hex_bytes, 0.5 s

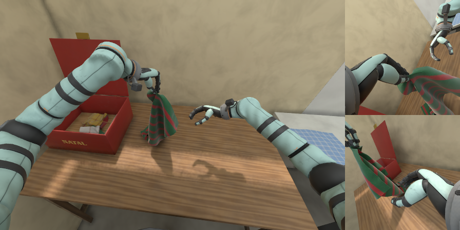R 92 415 427, -82 44 -36, -33 16 93, 41, tips 13 13 104, 17 66 105, 3 66 105. L -62 283 448, 16 97 19, -62 25 -75, 0, tips 12 -33 105, 18 -42 105, 5 -42 105. Base. Head 6 40. Camera 1485, 0 67 74, 100 0 0

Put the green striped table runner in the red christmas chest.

90F969872AC68F67586C880080080080D8107F980080E7FE7FB801801800800800FFF800800800800800800800800800800800800800800
